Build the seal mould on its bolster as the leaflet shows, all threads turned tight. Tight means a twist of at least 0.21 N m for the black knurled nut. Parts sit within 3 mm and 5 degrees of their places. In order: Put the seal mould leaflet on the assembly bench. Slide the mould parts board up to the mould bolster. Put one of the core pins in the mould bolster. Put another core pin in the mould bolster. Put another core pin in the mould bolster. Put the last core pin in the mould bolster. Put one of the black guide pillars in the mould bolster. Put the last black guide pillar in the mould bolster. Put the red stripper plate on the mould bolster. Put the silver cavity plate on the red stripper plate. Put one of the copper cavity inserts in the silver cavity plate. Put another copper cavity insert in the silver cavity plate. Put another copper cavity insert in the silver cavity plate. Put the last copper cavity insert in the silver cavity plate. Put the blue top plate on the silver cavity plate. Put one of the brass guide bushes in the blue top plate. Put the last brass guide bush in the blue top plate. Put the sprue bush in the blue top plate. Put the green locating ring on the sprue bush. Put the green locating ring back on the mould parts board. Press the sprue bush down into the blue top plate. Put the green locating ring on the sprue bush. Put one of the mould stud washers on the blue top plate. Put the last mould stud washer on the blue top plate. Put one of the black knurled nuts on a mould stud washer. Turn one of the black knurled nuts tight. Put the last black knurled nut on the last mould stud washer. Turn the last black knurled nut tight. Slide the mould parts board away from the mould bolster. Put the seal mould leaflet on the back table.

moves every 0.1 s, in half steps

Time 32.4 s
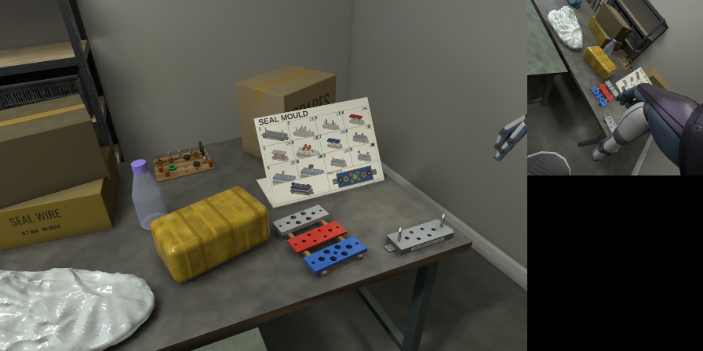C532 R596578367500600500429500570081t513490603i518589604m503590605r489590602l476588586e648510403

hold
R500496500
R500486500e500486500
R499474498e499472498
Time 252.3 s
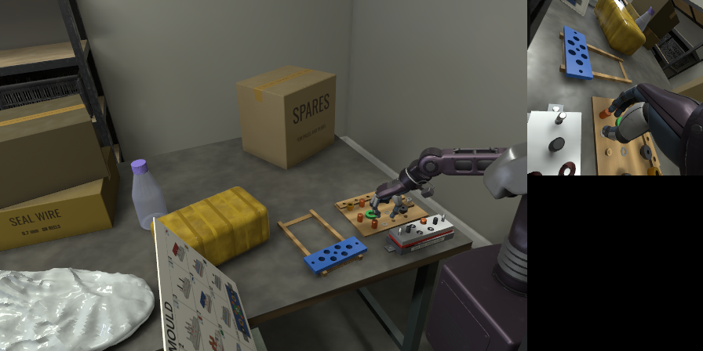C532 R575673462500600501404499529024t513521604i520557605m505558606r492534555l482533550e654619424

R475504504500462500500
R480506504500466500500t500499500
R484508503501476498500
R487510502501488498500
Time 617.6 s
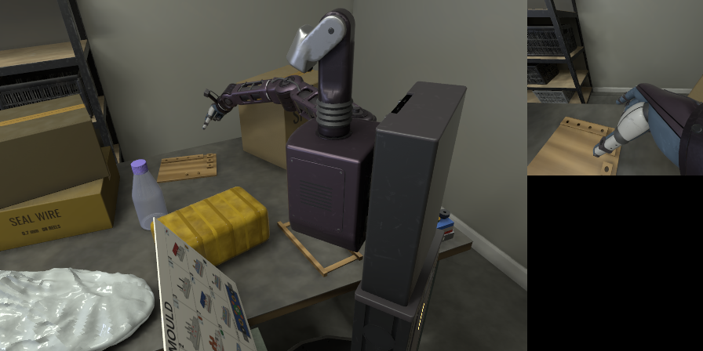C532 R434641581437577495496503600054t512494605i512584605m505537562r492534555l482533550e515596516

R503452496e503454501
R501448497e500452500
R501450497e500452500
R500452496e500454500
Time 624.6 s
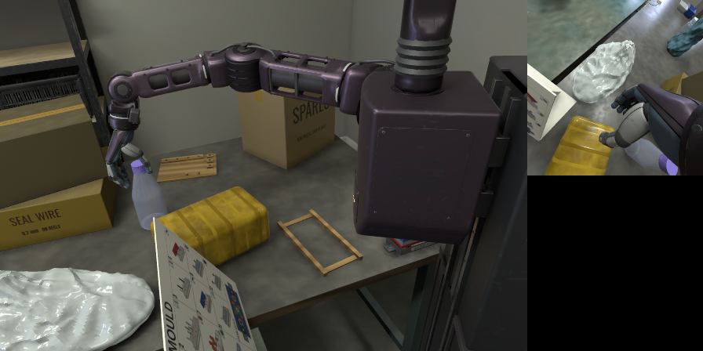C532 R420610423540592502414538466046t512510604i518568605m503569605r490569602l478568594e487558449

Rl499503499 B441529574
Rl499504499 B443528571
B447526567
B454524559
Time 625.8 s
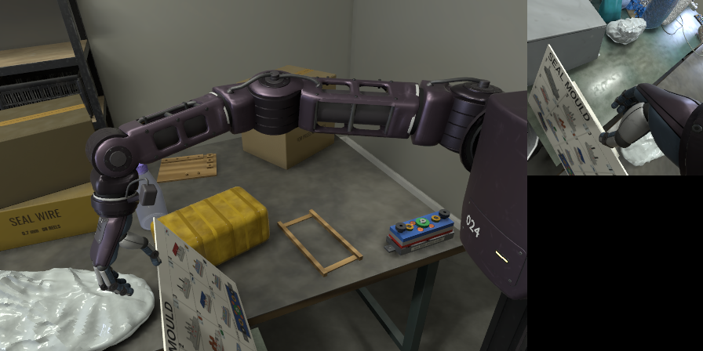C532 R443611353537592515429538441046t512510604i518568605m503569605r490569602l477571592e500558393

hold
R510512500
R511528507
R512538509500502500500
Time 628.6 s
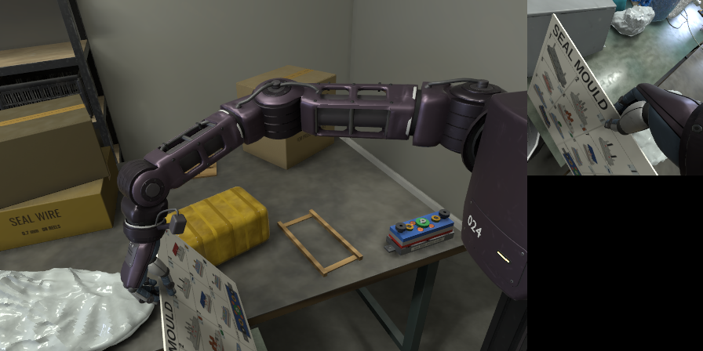C532 R449626356537592514429538441002t513532605i518549606m503544605r490543602l476544592e502564402

Rt502518492i499489495m500497498r500498500l500498500
Rt505534480i498478490m501493495
Rt507543468i498472485m501489492
Rt506540470
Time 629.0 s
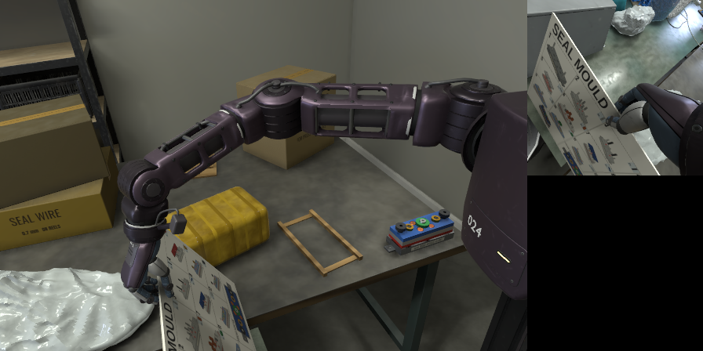C532 R449626356537592514429538441000t515537603i518548606m504544604r490541602l476542592e502564402

Rt505538471i497472484
Ri498471483
hold
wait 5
R518492504499500506500
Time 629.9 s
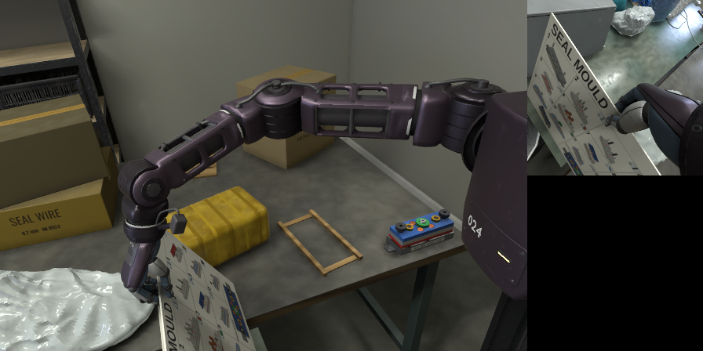C532 R450626356537592514429538441000t515538603i517548606m504544604r489541602l476542592e502564402

R533484510497500514500e520472556
R546478513496500518500t504537472i498471483m500487492e528466568
R550476514494500519500e528472564
R551476512494500519500e533476563
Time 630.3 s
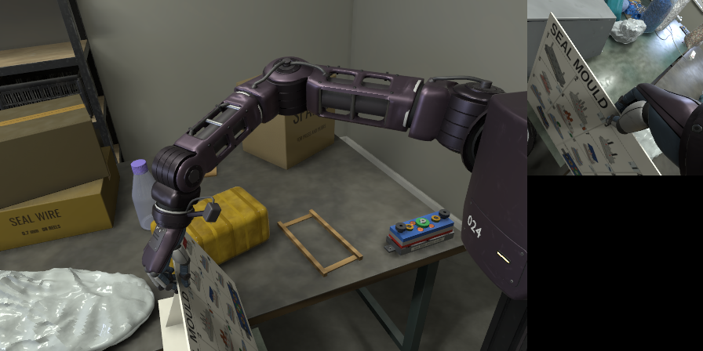C532 R457622358526596511425528440000t515538603i518548606m505544604r489541602l476542592e507558415

R551478512494500519500e536476559
R551480512494500519500e537482556
R552480514494500517500
R547472511496500516500
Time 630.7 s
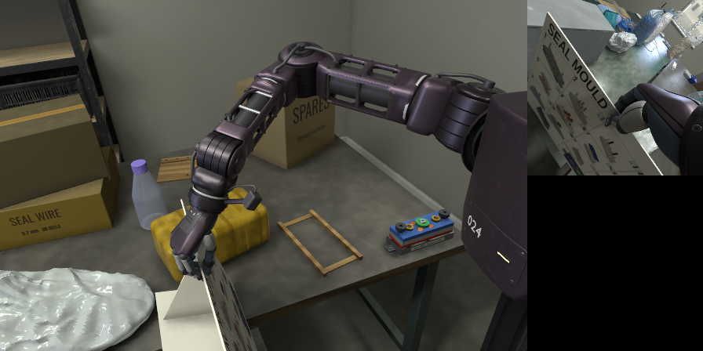C532 R466619361513599507422514439000t515537603i518548606m505544604r489541603l476542592e515555427

R537460508497500514500
R521440505
R510422502t503537472r500498499
R506412499r502493496
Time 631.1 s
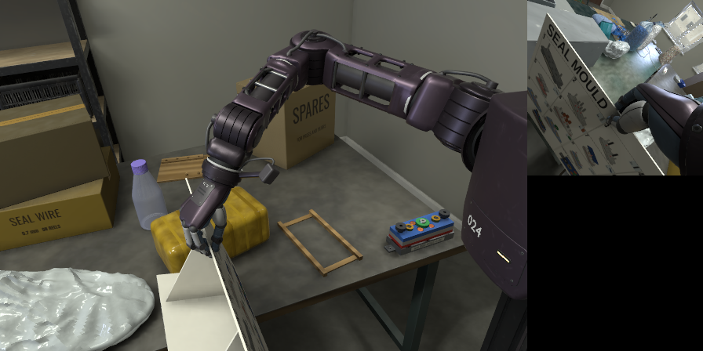C532 R471605363506600505421508439000t515537603i518547606m505544604r489541602l476542592e520551432

R508410502
R509408506e519462506
R512410511500502500500e521462507
R517416516t502537473r500496498e524468512
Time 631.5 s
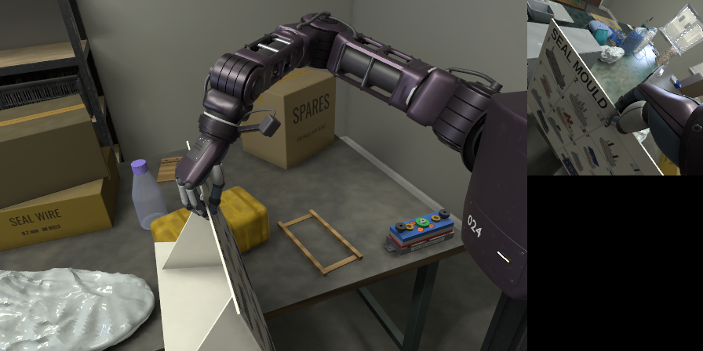C532 R473587365506600505420508440000t515537603i518548606m505544604r491539601l476542592e524543434

R520424519500504500500e526476514
R520440521e524482514
R517460516
R510480509502502500500
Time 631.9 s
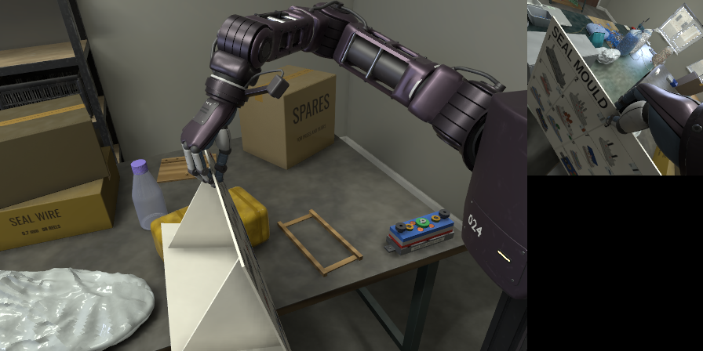C532 R476577369506600504419508441000t515537603i518547606m505544604r490540602l476542592e528539436

R506490501
R502496498
hold
hold
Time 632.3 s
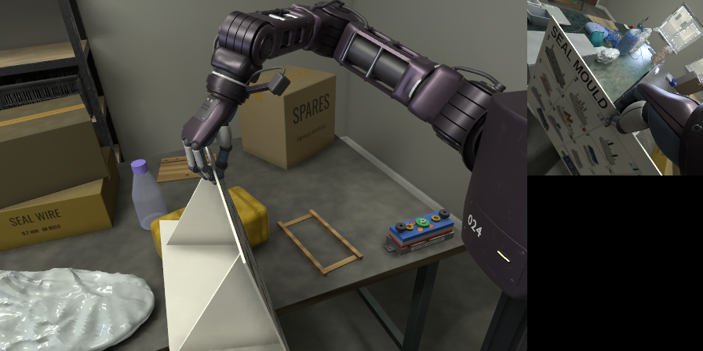C532 R476576369506600505419508442000t515537603i518547606m505544604r490539602l476542592e529539437

hold
B501499498
B503498491
B506497481
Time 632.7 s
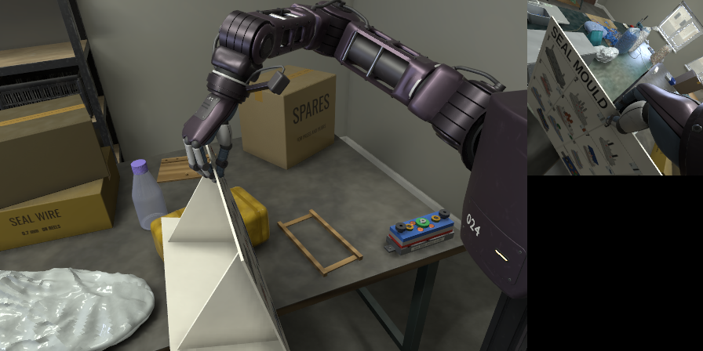C532 R476576372506600505418508443000t515537603i518547606m505544604r490540602l476542592e529539438

B508495471
B511493462
Rt501536473r500495497 B514491453
B516490446
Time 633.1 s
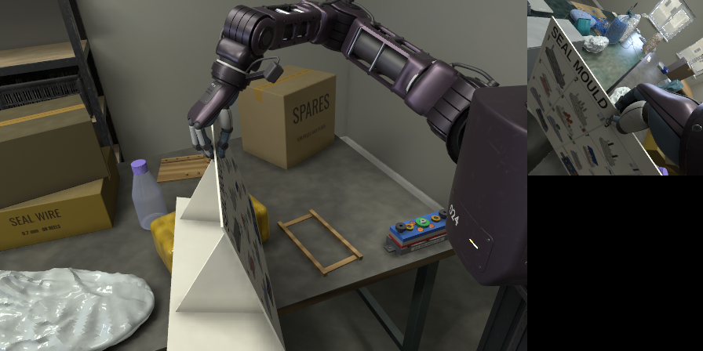C532 R475576390507600504412508454000t514537603i518547606m505544604r490539601l476542592e535539447

B518488438
B519487432
Rr501497499 B520486428
B521486424
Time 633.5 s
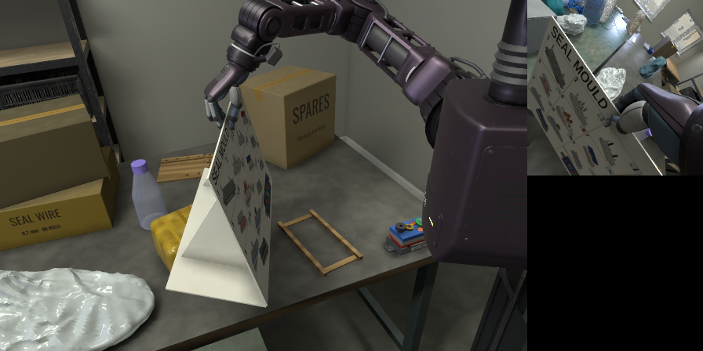C532 R478576419508600502404508473000t514537603i518547606m505544604r489539602l476542592e549539463

B523485420
B523485419
R502498498 B523484420
B522484420
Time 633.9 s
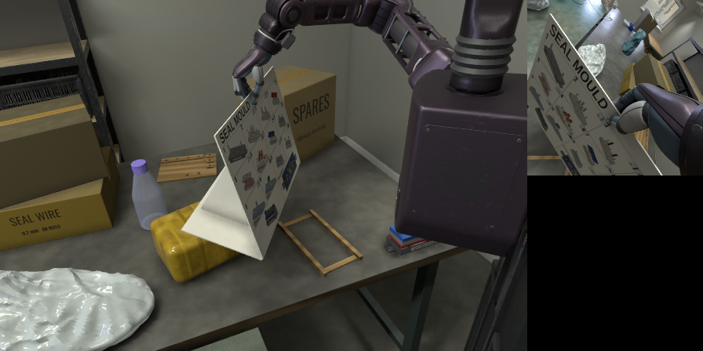C532 R490576452508600501400508497000t514537603i518547606m505544604r489540602l476542592e569539477

B522485423
R502496495500500500500 B521486425
Rt501536474i497471482 B520487430
B518488437
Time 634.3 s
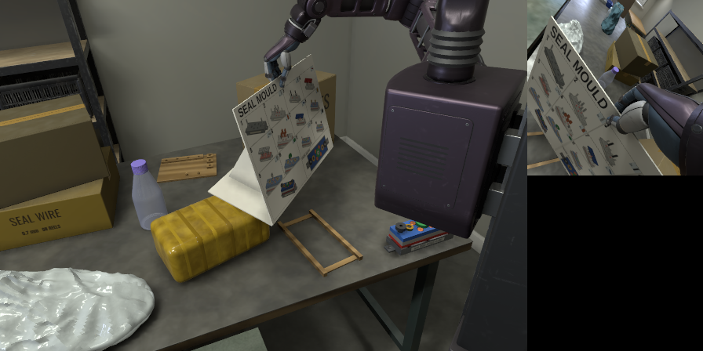C532 R507576479508600499402508519000t514537603i518547606m505544604r489539602l476542592e590539486

B516490444
B513491453
B512493460
B509495469
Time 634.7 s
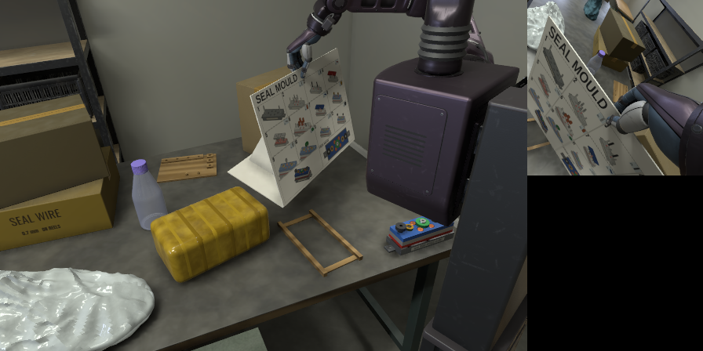C532 R521576493508600497406508532000t514537603i518547606m505544604r489539602l476542592e604539489

B506496478
B503498489
hold
hold
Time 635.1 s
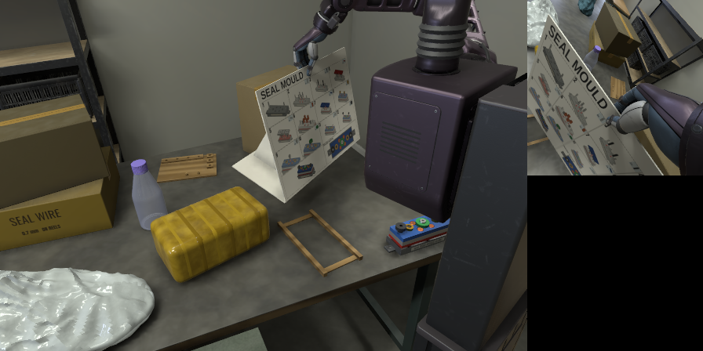C532 R524576496508600497407508535000t514537603i518547606m505544604r489540602l476542592e609539490

Rt500536475r502496498
hold
Rr502495497
Rt500536474r501493496
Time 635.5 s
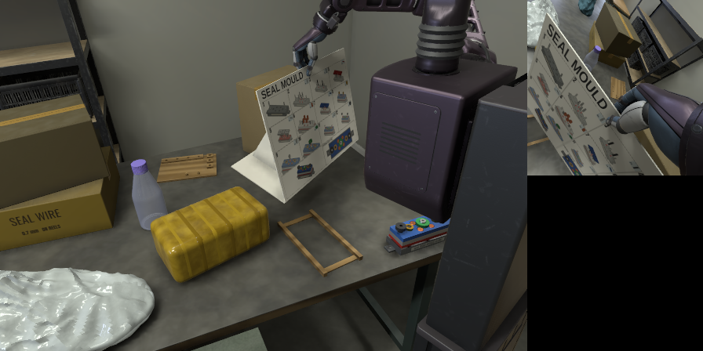C532 R523576496508600497407508535000t514537603i518547605m505544604r490540602l476542592e609539490

hold
hold
R508500506501506501500
R519502518500514503500
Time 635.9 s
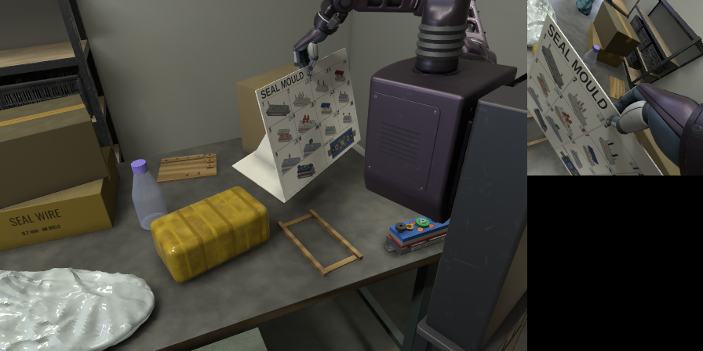C532 R524577497507600497408507537000t514536603i518547605m505543604r490539602l476542592e609540490

R532506531500522503500
R540510539501528504500r501495497
R540518545501532504500
R535526546501532501500
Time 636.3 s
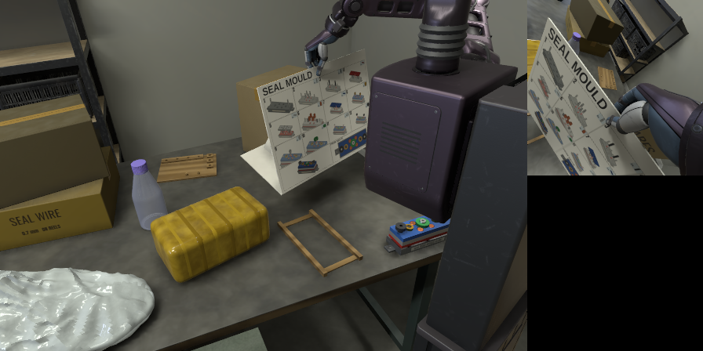C532 R532580506503600496417505555000t514536603i518547605m505543604r489539601l476542592e616543489

R531536548500532500500
R528546548500532500500
R527560546500532500500e516520499
R524568540501528499500
